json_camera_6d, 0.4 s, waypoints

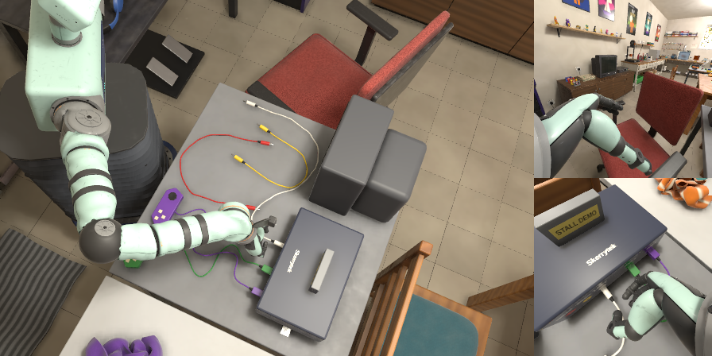R -1 155 1259, 40 -23 89, -6 96 28, 13, tips 14 21 90, 14 57 92, 5 37 62. L -119 -592 1405, 41 83 38, -82 52 -23, 81, tips 13 10 103, 18 -89 104, 3 -89 105. Base. Camera 1305, 5 -39 -92
{"right": {"position": [-0.001, 0.155, 1.259], "rotation": [0.913, 0.164, -0.374, -0.060, 0.959, 0.276], "gripper": 0.013, "thumb": [0.014, 0.021, 0.090], "index": [0.014, 0.057, 0.092], "middle": [0.005, 0.037, 0.062]}, "left": {"position": [-0.119, -0.592, 1.405], "rotation": [0.388, 0.222, -0.894, -0.824, 0.519, -0.228], "gripper": 0.081, "thumb": [0.013, 0.010, 0.103], "index": [0.018, -0.089, 0.104], "middle": [0.003, -0.089, 0.105]}, "base": [0.000, 0.000, 0.000]}

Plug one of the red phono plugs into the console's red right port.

{"right": {"position": [-0.013, 0.144, 1.248], "rotation": [0.819, 0.076, -0.569, 0.257, 0.838, 0.481], "gripper": 0.014, "thumb": [0.014, 0.021, 0.091], "index": [0.014, 0.057, 0.091], "middle": [0.005, 0.037, 0.062]}, "left": {"position": [-0.119, -0.592, 1.406], "rotation": [0.388, 0.222, -0.894, -0.824, 0.519, -0.229], "gripper": 0.081, "thumb": [0.013, 0.010, 0.103], "index": [0.018, -0.089, 0.104], "middle": [0.003, -0.089, 0.105]}, "base": [0.000, 0.000, 0.000]}
